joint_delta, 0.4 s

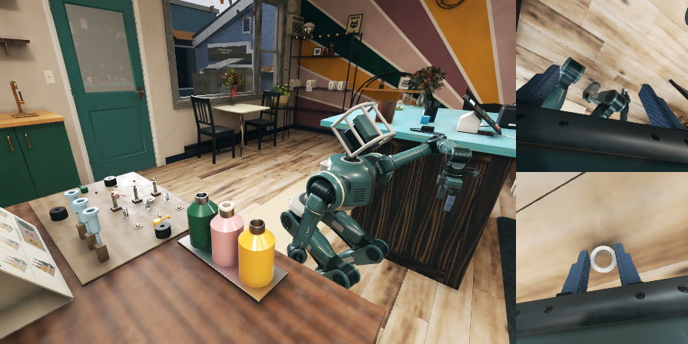R joints -7 24 -46 32 -29 -1 80, 144 -364 29, 25 -2 -97, 1 100 -1, 34. L joints 128 38 -102 104 -58 95 -88, 401 142 794, 0 0 -100, 47 -88 0, 110. Torso joints 36. Base. Camera 626 -1076 1307, -71 59 -38, 63 78 2

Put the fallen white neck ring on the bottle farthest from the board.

R478669342779638356541467
